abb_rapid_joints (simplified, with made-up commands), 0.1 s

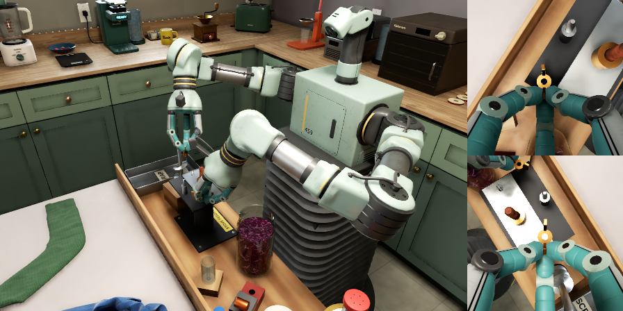R joints 100 38 -72 104 -112 101 -80, 516 -91 245, 24 40 -88, 50 -83 -24, 0, tips 0 -9 146, 7 4 146, -4 2 145. L joints 95 33 -76 103 -116 93 -75, 538 56 186, 25 -40 -88, -50 -83 24, 0, tips 0 7 147, 7 -5 147, -4 -3 145. Torso joints 280. Base. Camera 841 647 725, -46 -71 -54, -84 54 1
T_ROB_R: MoveAbsJ [100.0,37.7,-71.6,104.3,-112.4,101.0,-79.6], v10, fine, tool0;
T_ROB_R: g_MoveTo 0.0;
T_ROB_R: Set_thumb [0.0,-9.1,145.8];
T_ROB_R: Set_index [6.8,4.0,146.3];
T_ROB_R: Set_middle [-4.2,2.2,145.1];
T_ROB_L: MoveAbsJ [95.1,33.4,-76.2,102.8,-116.0,92.7,-74.6], v10, fine, tool0;
T_ROB_L: g_MoveTo 0.0;
T_ROB_L: Set_thumb [0.0,7.3,147.0];
T_ROB_L: Set_index [6.6,-5.4,147.0];
T_ROB_L: Set_middle [-4.3,-2.7,145.2];
Set_torso [280.2];
Set_base [0.0,0.0,0.0];

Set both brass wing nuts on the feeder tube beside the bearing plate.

T_ROB_R: MoveAbsJ [99.5,36.5,-72.6,96.1,-107.3,100.4,-96.7], v400, fine, tool0;
T_ROB_R: Set_thumb [0.0,-3.2,142.9];
T_ROB_R: Set_index [-0.3,-2.8,141.3];
T_ROB_R: Set_middle [-0.3,0.0,142.8];
T_ROB_L: MoveAbsJ [93.4,33.6,-76.5,102.2,-115.8,91.0,-77.0], v80, fine, tool0;
T_ROB_L: Set_thumb [0.0,-0.2,143.3];
T_ROB_L: Set_index [-2.5,2.7,140.7];
T_ROB_L: Set_middle [0.3,-0.2,142.5];
Set_base [0.1,0.0,0.0];
